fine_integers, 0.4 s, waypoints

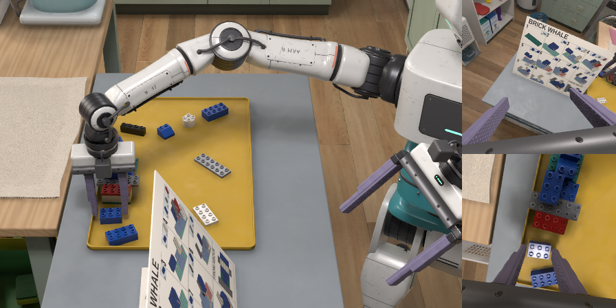R 445 -663 38, 0 0 -100, -57 82 0, 53. L 541 -53 323, 38 -53 -76, -51 -81 30, 128. Base. Camera 1401 172 1185, -68 -38 -62, -49 87 1
44540,-66303,3815,9394,-29956,2,5336,54067,-5284,32311,25190,-5903,7176,12800,0,0,0

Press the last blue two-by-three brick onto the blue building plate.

44537,-66295,3625,9394,-29956,2,3047,54071,-5280,32301,25192,-5901,7174,12800,4,3,3
